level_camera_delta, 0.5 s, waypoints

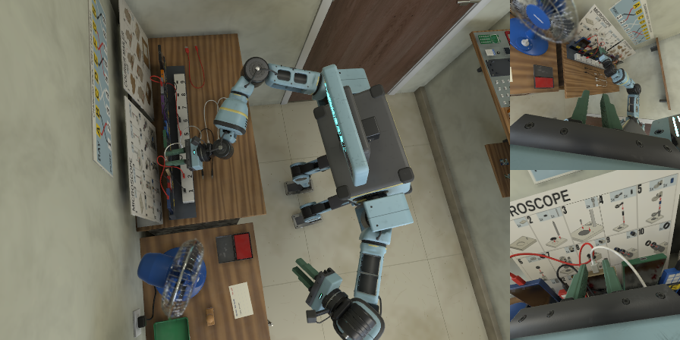R -177 1259 403, -96 27 -12, -12 0 99, 28. L 242 1005 13, -55 53 65, 20 -67 72, 22. Base. Camera 1436, 11 95 28, 99 -11 0

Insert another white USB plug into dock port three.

R554484507501500499500 L500500500500500500500 B500500500
